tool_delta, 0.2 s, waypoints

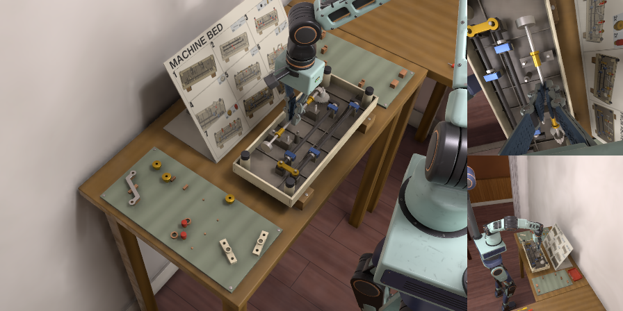R 139 1000 889, 0 100 1, -79 0 61, 5. Base. Camera 1093, -1 79 61, 100 1 0

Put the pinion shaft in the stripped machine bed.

R500500516500500500495 B500500500
